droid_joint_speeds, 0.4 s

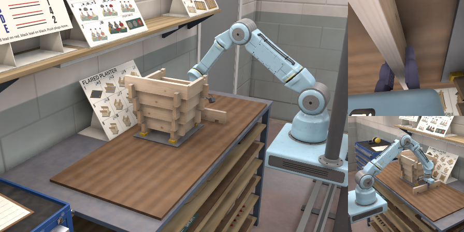R joints 1 48 -5 95 -5 44 -21, 613 -43 46, 0 0 -100, 0 100 0, 16. Torso joints 579. Base. Camera -175 1625 795, 44 -81 -39, -88 -48 0

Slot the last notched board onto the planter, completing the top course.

[-0.01, -0.11, -0.01, -0.01, -0.05, 0.14, -0.03, 1.00, 0.000, 0.000, 0.000, 0.000]
